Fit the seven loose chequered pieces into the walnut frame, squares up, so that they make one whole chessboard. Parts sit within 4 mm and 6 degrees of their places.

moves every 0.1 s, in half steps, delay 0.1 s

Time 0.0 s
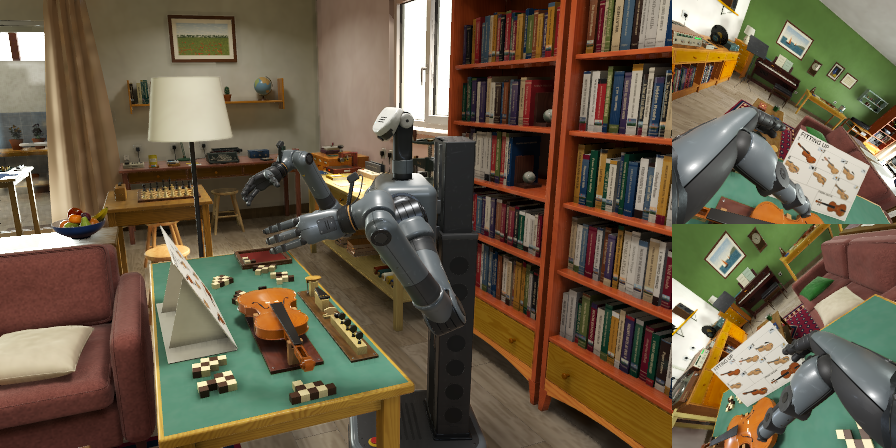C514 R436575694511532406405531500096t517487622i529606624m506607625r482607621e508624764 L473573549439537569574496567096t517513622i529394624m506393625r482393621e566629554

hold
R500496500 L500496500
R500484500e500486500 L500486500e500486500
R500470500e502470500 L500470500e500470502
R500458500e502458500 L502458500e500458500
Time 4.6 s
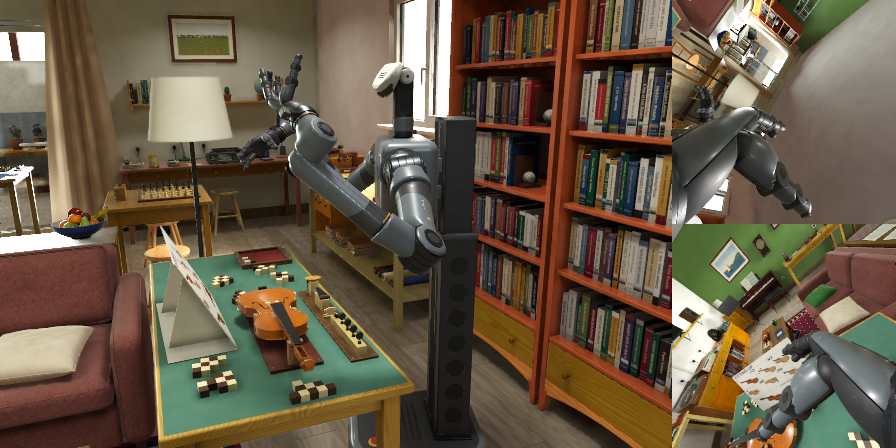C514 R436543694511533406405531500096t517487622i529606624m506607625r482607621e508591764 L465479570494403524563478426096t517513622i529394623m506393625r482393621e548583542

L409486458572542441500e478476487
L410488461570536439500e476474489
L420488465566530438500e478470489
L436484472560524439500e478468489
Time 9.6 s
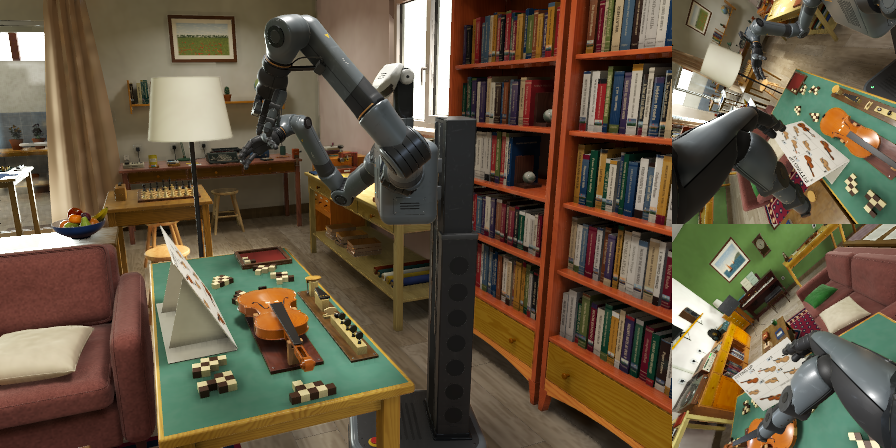C514 R436543694511532406405531500096t517487622i529606624m506607625r482607621e508591764 L461515557471594482521488403096t517511623i529397624m506396625r487460567e539527538

L464520505506450493500t500489500i499512500m500512500
L458526504508438493500t500490500i499512500m500512500
L455530501508432493500t500490499i499513500m500512500
L455536499511426496500t500489500i499512500m500512500
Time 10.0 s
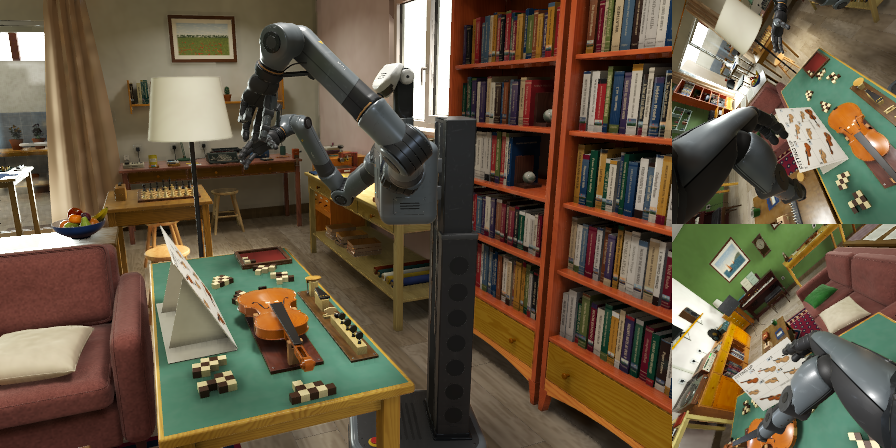C514 R436543694511532406405531500096t517487622i529606624m506607625r482607621e508591764 L454519558483596478552490415067t517497624i527414625m506412625r487460566e540526539

L460538498512424502500t500489500i500505500m500505500
L464540495512422511500t500491500i500503500m500505500
L467542491511424517500t500496500i500504500
L473542490514426523500t500501500i500501500m500501500
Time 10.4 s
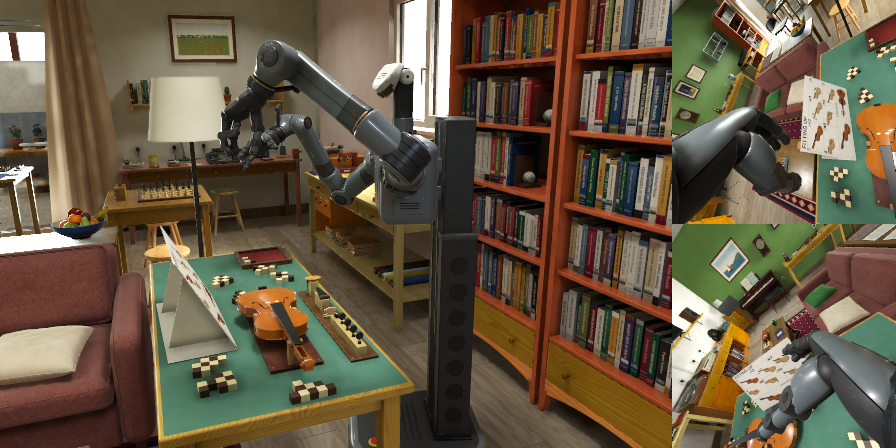C514 R436543695511532406405531500096t517487622i529606624m506607625r482607621e508591764 L446527557494598479590496456044t517484624i526424625m506422625r487460566e539532537

L480544490514428530500t499500500i500501500m500501500
L484546488516432532500t500487498i500505499m500507498r500499499
L489550485518434532500t500499500i500499500m500501500r500499500
L493554484520436531500t500501500i500498500r500500501e525552499
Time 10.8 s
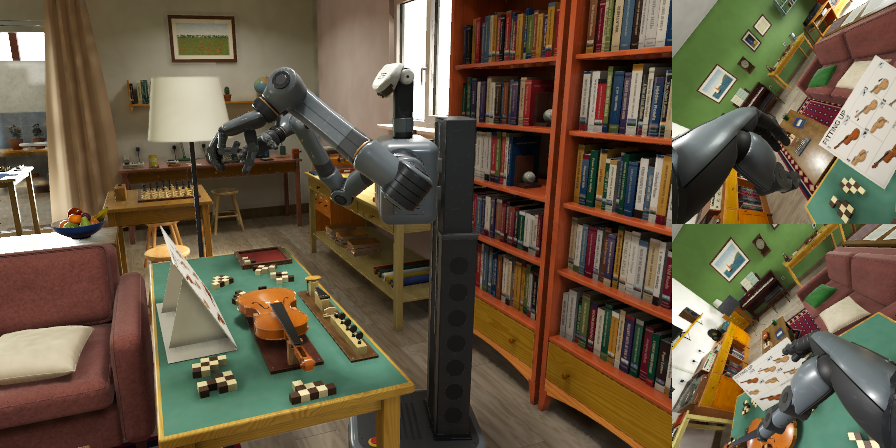C514 R436543694511533406405531500096t517487622i529606624m506607625r482607621e508591764 L441537555485598484598517508037t517481623i526427624m506426624r487460566e540547535

L495562483523438527500
L498568481526440522500t500501500m500499500
L503574478527440516500
L507580475528440512500
